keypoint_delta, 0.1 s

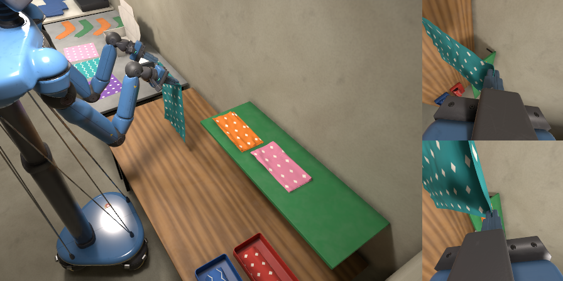R -155 825 1193, 71 55 44, 47 -83 29, 2. L -276 826 1388, 86 51 3, 48 -83 29, 2. Base. Camera 1348, 1 72 70, 100 -2 0

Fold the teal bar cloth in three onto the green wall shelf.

R501500498502496502498504499 L501500498498503499502496502 B500472500
